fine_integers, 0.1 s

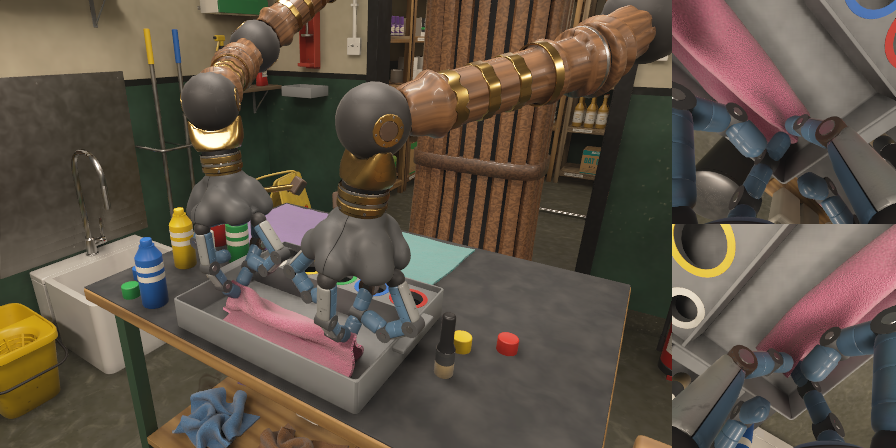R 771 -96 67, 0 12 -99, 100 0 0, 1, tips 0 1 172, 34 0 132, 1 21 181, -34 0 132. L 796 117 68, 0 -12 -99, -100 1 0, 0, tips 0 16 182, 35 0 132, 0 -3 172, -34 0 132. Base. Camera 1231 398 428, -77 -52 -37, -56 83 0
77086,-9568,6691,-21596,-21603,-1330,61,0,58,17184,3397,6,13219,74,2079,18070,-3409,5,13218,79594,11722,6756,21531,-21666,1338,0,0,1564,18169,3453,-23,13205,-14,-341,17244,-3405,-25,13216,0,0,0

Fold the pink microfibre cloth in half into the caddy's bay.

75878,-9643,6171,-21594,-21605,-1301,0,0,392,16961,3407,5,13287,-27,828,17461,-3416,7,13286,78805,11684,6188,21514,-21645,1351,0,0,352,17540,3465,-24,13197,-21,313,16851,-3402,-15,13280,8,0,-4
